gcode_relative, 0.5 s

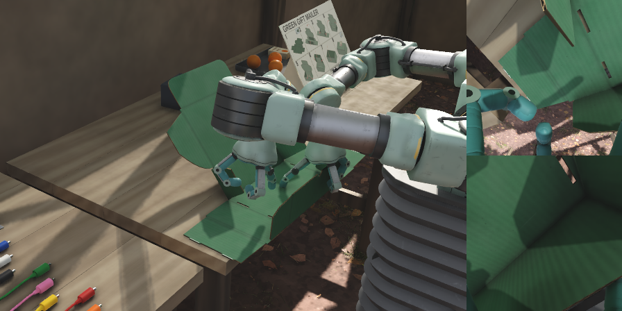R 374 -49 797, -21 -5 -98, -95 -24 21, 85, tips 0 -113 125, 17 10 108, -17 10 108. L 474 191 861, 9 25 -96, -11 -96 -26, 81, tips 0 108 129, 16 -9 108, -16 -10 108. Base. Camera -67 1107 1539, 46 -75 -48, -84 -55 5

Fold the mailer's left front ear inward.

T1 G91 G1 X0.3 Y0.8 Z-0.1 A0.0 B0.0 C0.0 S80.8
T1 M100 (thumb) 0.0 2.3 1.1
T2 G91 G1 X-67.2 Y62.5 Z8.0 A-15.2 B4.6 C8.4 S83.6
